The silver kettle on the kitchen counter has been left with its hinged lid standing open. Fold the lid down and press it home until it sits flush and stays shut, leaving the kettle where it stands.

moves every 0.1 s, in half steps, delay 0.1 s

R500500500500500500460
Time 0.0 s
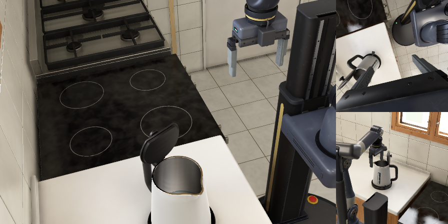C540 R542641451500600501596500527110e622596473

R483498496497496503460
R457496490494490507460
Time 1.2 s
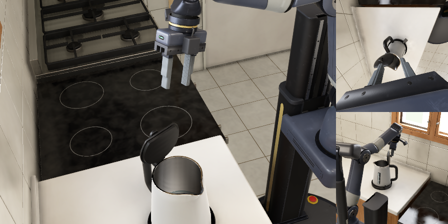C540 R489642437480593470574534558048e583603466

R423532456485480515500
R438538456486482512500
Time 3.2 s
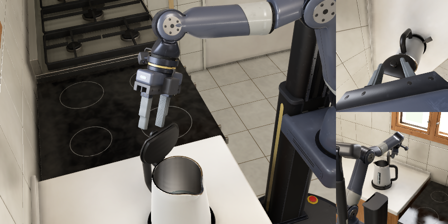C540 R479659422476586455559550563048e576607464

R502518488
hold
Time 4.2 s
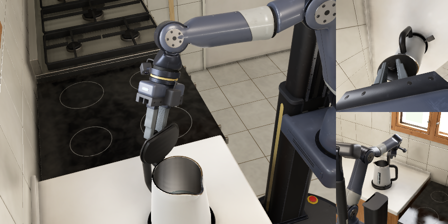C540 R479663419476586455560550563024e576607463

hold
R504500498503500501500
R507498495507498506493
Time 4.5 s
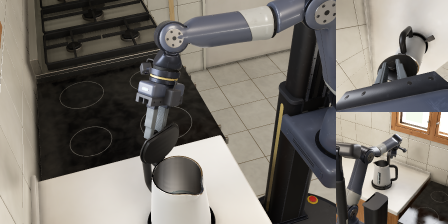C540 R479663419476586456560549563023e576607462

R513498490513496510504
R519500483519494514500
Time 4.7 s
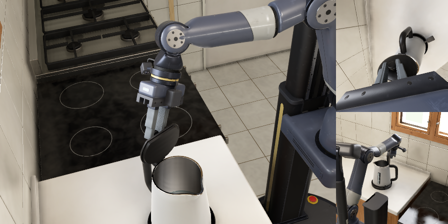C540 R479663419474587457558549565023e577606462

R522500480522492517500
R523504477526492520500
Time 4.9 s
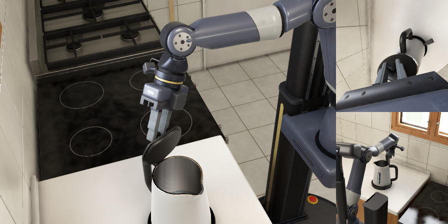C540 R481663417469588465553547571023e582604460

R524506479527492519500
R522510480527494517500
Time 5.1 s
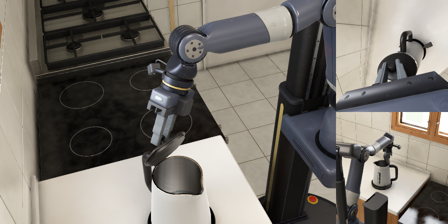C540 R483663415465589471549544575023e584604459

R522512480528494516500
R523516482528494516500
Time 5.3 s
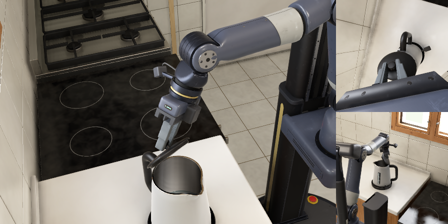C540 R485664412460589479544539581023e587603458

R519516483528494516500
R518520486528496516500
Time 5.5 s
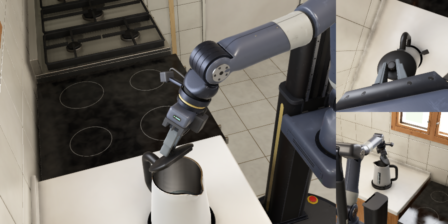C540 R488666410453588490538530587023e589602455

R518522486528496514500
R516524487528496514500
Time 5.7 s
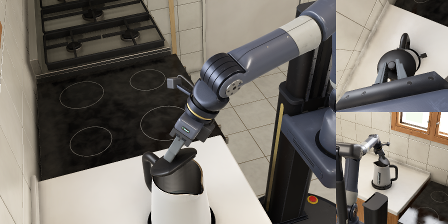C540 R489668408448585499535523591023e591602452

R515524489528498516500
R512524493528498514500
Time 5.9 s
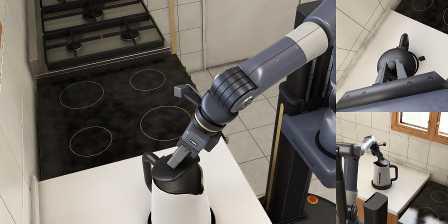C540 R491671406443582507533514593023e591603450

R510524494524498512500
R509522496519500509500
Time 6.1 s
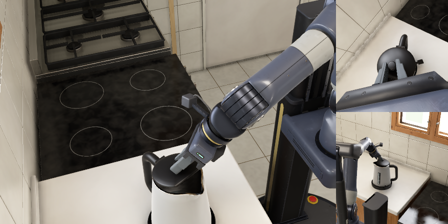C540 R492674405438577515531506595023e590604447

R506516498514500507500
R504512500
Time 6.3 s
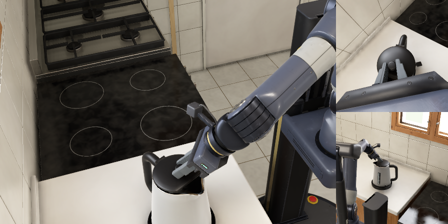C540 R492676405436575519531502595023e590604446

R504514500502500499500
R504516500
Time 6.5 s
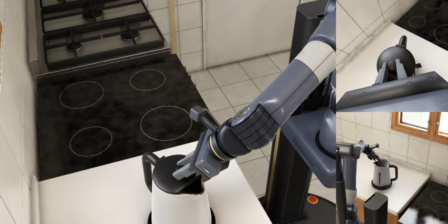C540 R492676405434572521531500595023e590604445

R504518500
R503514501
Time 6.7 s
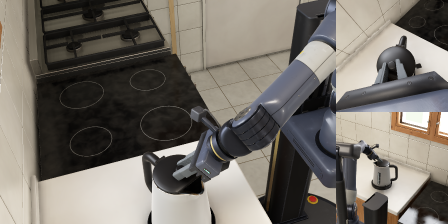C540 R492676405434572522531500595024e590604445

R503510501
hold
hold
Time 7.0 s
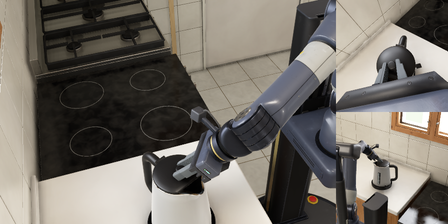C540 R492676405434572522531500595023e590605445

R503508501499500498540
R504504500499500498540
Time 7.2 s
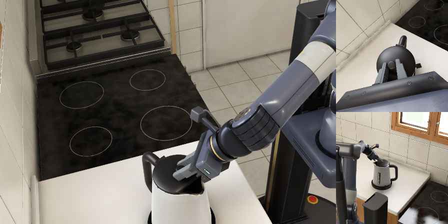C540 R492676404434572522531500595028e590605445

R504500500499502498540
R507494501499502498540
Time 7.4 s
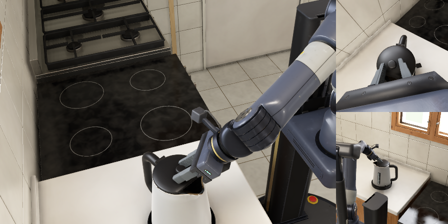C540 R493677404434572522531499595042e590605445

R514478496499500498540
R526458494499500498540
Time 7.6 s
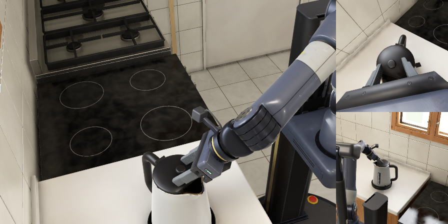C540 R494676404435572522531499595060e591604445

R535434490500500500540
R540416487500500500537
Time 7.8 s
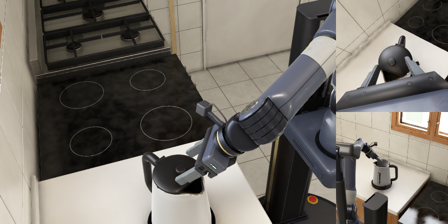C540 R498668403435573522531499595082e595602447

R542408487
R538408488
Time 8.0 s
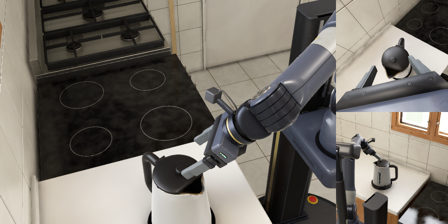C540 R501660402435573522531500595096e597602448

R529422492
R519444494
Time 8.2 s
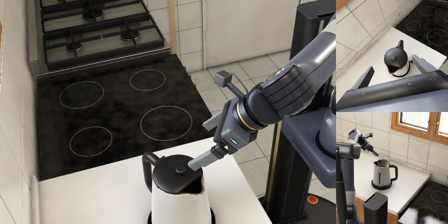C540 R506648400435573522531500595110e601600450

R510470498
hold
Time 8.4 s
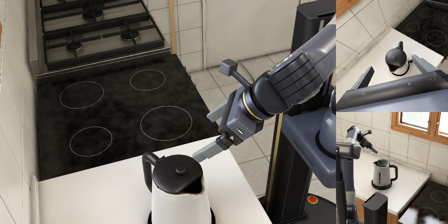C540 R507645400435573522531500595110e601600451

R500500500
R500500500
hold
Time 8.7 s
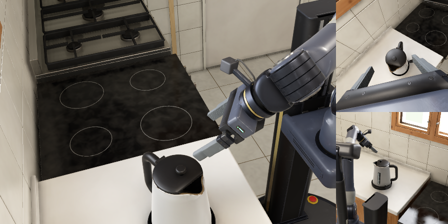C540 R507645400435573522531500595110e601600451

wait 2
R499500503
hold
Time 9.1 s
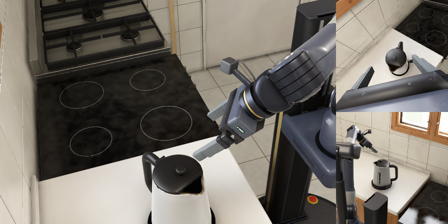C540 R507645400435573522531499595110e601600451

hold
hold
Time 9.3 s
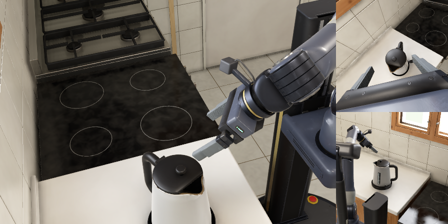C540 R507645400435573522531499595110e601600451

hold
hold
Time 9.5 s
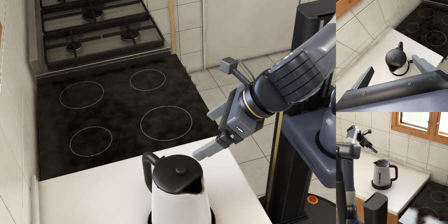C540 R507645400435573522531499595110e601600451

hold
hold
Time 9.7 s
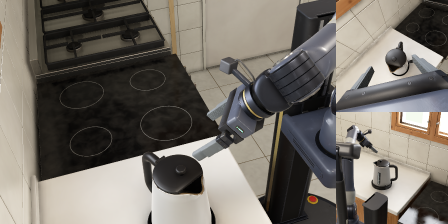C540 R507645400435573522531499595110e601600451

hold
hold
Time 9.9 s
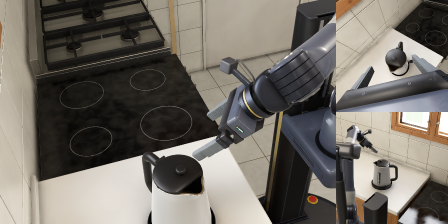C540 R507645400435573522531499595110e601600451

done
